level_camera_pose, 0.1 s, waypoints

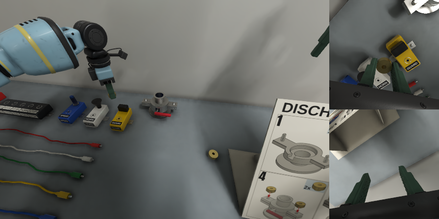R 388 105 295, 0 100 0, -87 0 49, 60. L -214 307 422, 1 100 1, 46 0 -89, 29. Base. Camera 421, 0 69 73, 100 0 0
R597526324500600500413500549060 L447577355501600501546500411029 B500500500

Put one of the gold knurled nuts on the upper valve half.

L446577356501600500546500411018 B509463467
